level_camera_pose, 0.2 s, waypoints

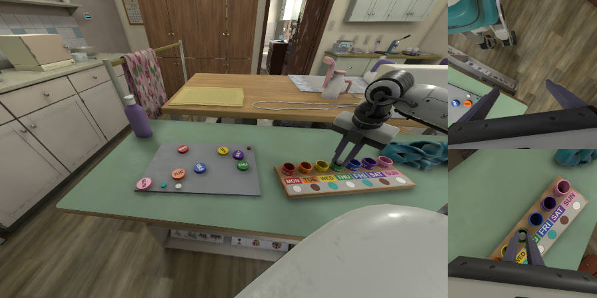R 405 363 371, 16 98 12, 61 0 -79, 19. L -392 179 39, 0 100 0, -85 0 -52, 128. Head -32 40. Camera 1362, 0 64 77, 100 0 0
R601591343516598512561500421019 L402545260500600500415500448128 E500500

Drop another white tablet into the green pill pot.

R601591343516598512561500421050 E501501
